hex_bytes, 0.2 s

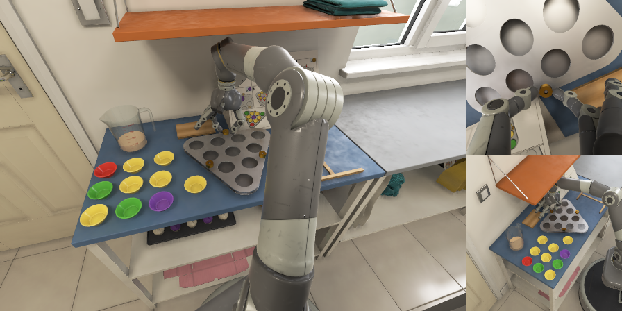R -27 489 699, -2 100 1, -96 -3 26, 27, tips 0 -24 175, 30 115 165, 0 26 178, -30 115 164. Base. Head -31 42. Camera 1299, 0 67 74, 100 0 0

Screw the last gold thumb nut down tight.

800800800800800800CFB800800800800800800800800800800800800800800800800800
